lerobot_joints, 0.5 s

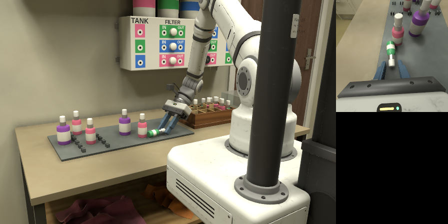R joints 18 51 103 45 58 26, 535 -10 24, -13 67 -73, 98 18 0, 33. Torso joints 496. Base. Camera -368 515 382, 83 -50 -26, -51 -86 2
{"j1.pos": 17.6, "j2.pos": 51.3, "j3.pos": 103.5, "j4.pos": 44.8, "j5.pos": 58.4, "j6.pos": 26.4, "grip.pos": 30, "t1.pos": 495.9, "forward.pos": 0.0, "left.pos": 0.0, "turn_left.pos": 0.0}

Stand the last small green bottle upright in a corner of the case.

{"j1.pos": 17.6, "j2.pos": 51.3, "j3.pos": 103.5, "j4.pos": 44.8, "j5.pos": 58.4, "j6.pos": 26.4, "grip.pos": 0, "t1.pos": 495.9, "forward.pos": 0.0, "left.pos": 0.0, "turn_left.pos": 0.0}
